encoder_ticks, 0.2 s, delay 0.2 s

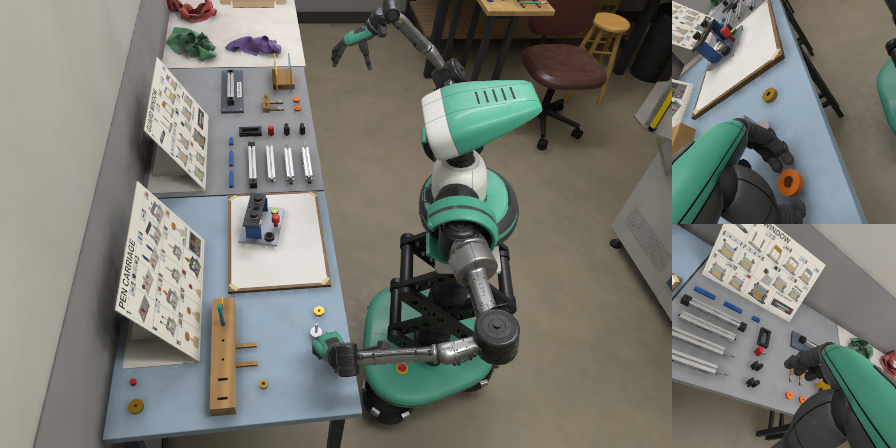R joints 126 93 -71 105 -87 98 -168, 404 -459 329, 0 1 -100, 100 0 0, 96, tips 15 -12 123, 21 106 124, 4 106 125, -13 107 122, -28 104 102. L joints 92 109 -97 105 127 -65 -82, 339 461 7, 0 0 -100, -44 90 0, 38, tips 15 -21 124, 24 -73 125, 7 -73 125, -10 -40 66, -21 -39 60. Torso joints 198. Base. Camera 331 1164 1286, 3 -68 -73, -99 -12 6
3480,3109,1245,3242,1059,3159,140,96,15,-12,123,21,106,124,4,106,125,-13,107,122,-28,104,102,3099,3293,944,3241,3493,1305,1116,38,15,-21,124,24,-73,125,7,-73,125,-10,-40,66,-21,-39,60,198,0,0,2048

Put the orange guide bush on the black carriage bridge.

3480,3108,1245,3242,1059,3159,140,96,15,-12,123,21,106,124,4,106,125,-13,107,122,-28,104,102,3099,3293,944,3240,3493,1305,1116,7,16,-34,123,23,-64,125,6,-65,124,-10,-40,65,-21,-39,58,198,0,0,2048
